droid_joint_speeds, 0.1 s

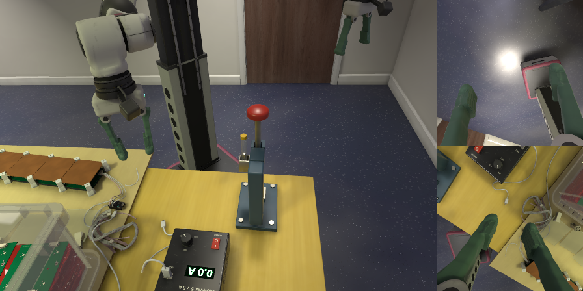R joints 48 36 49 28 -95 11, 552 -460 254, 12 -4 -99, -35 -94 0, 35. L joints 53 7 64 12 -115 14, 562 211 275, 0 0 -100, 0 -100 0, 100. Torso joints 879. Camera 1034 -562 609, -66 41 -63, 58 81 -9

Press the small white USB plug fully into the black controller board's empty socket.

[0.00, 0.03, 0.04, 0.02, -0.04, 0.00, 0.65, 0.00, 0.01, 0.02, 0.01, -0.02, 0.00, 0.00, -0.037]
